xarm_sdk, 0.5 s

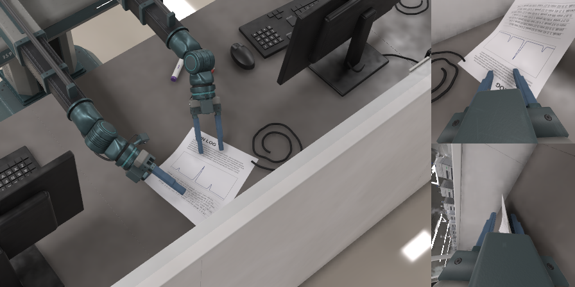R 855 -111 74, 85 35 -39, -28 -33 -90, 32. L 774 67 15, 68 -35 -64, -46 -89 0, 45. Camera 1523 -609 1630, -39 36 -84, 63 78 4
right.set_servo_cartesian([855.3, -111.0, 73.6, -113.5, -10.9, -63.2])
right.set_gripper_position(335)
left.set_servo_cartesian([773.6, 67.2, 15.1, 179.9, -50.4, -27.1])
left.set_gripper_position(477)

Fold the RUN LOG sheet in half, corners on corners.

right.set_servo_cartesian([851.2, -110.0, 79.7, -112.5, -20.6, -59.8])
right.set_gripper_position(0)
left.set_servo_cartesian([771.2, 79.3, 31.9, 179.3, -55.3, -28.2])
